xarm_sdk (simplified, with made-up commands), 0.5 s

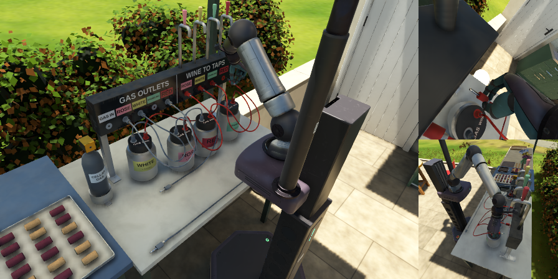R 569 -317 305, 1 16 -99, 3 -99 -16, 9, tips 14 35 124, 23 61 125, 6 58 124, -10 42 56, -22 41 51. Base. Camera -287 766 993, 53 -57 -62, -70 -71 5
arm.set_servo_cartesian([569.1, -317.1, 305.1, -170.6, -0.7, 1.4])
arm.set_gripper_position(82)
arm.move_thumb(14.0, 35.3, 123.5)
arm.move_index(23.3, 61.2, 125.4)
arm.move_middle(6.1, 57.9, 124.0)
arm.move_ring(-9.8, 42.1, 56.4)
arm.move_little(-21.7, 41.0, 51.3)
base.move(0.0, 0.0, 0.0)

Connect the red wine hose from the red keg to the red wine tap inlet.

arm.set_servo_cartesian([563.5, -316.7, 305.2, -170.6, -1.0, 1.4])
arm.set_gripper_position(4)
arm.move_thumb(18.3, 60.3, 112.9)
arm.move_index(21.7, 46.3, 120.2)
arm.move_middle(5.5, 48.0, 119.4)
arm.move_ring(-9.9, 42.3, 56.3)
arm.move_little(-21.3, 41.0, 51.2)
base.move(-0.1, 0.0, 0.0)
